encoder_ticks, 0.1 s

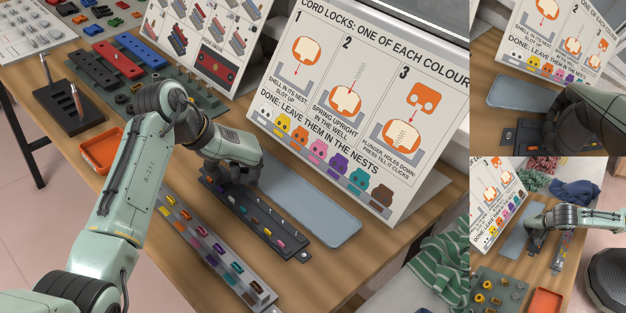R joints -15 30 80 -33 -91 57, 725 71 13, 0 0 -100, 67 -74 0, 0, tips 22 47 128, 25 64 131, 8 52 83, -13 50 74. Torso joints 585. Base. Camera 162 -255 713, 62 36 -70, 49 -87 -1
1874,2387,2953,1677,1017,2702,0,22,47,128,25,64,131,8,52,83,-13,50,74,585,0,0,2048

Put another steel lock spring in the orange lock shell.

1876,2386,2956,1678,1016,2700,0,22,50,127,25,62,129,8,52,83,-13,50,74,585,0,0,2048
